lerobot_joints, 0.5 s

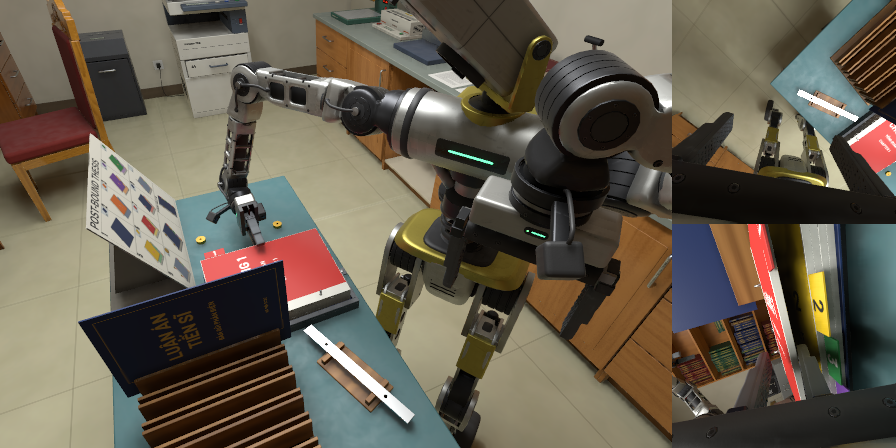R joints 19 93 -99 82 25 77 -75, 199 -423 86, 48 82 -30, -16 -25 -95, 30. L joints 129 35 -98 100 -56 99 -115, 383 128 433, 0 0 -100, 0 -100 0, 110. Torso joints 475. Base. Camera 707 123 755, -65 -41 -64, -54 84 1
{"right_j1.pos": 19.3, "right_j2.pos": 92.8, "right_j3.pos": -99.0, "right_j4.pos": 81.9, "right_j5.pos": 25.3, "right_j6.pos": 77.5, "right_j7.pos": -74.7, "right_grip.pos": 27, "left_j1.pos": 129.1, "left_j2.pos": 35.3, "left_j3.pos": -98.4, "left_j4.pos": 100.2, "left_j5.pos": -56.1, "left_j6.pos": 98.8, "left_j7.pos": -114.8, "left_grip.pos": 100, "t1.pos": 475.1, "forward.pos": 0.0, "left.pos": 0.0, "turn_left.pos": 0.0}

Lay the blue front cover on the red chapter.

{"right_j1.pos": 21.3, "right_j2.pos": 100.6, "right_j3.pos": -89.6, "right_j4.pos": 81.8, "right_j5.pos": 11.3, "right_j6.pos": 79.1, "right_j7.pos": -60.9, "right_grip.pos": 27, "left_j1.pos": 129.1, "left_j2.pos": 35.3, "left_j3.pos": -98.4, "left_j4.pos": 100.1, "left_j5.pos": -56.1, "left_j6.pos": 98.8, "left_j7.pos": -114.8, "left_grip.pos": 100, "t1.pos": 475.0, "forward.pos": -0.3, "left.pos": 0.1, "turn_left.pos": 0.0}
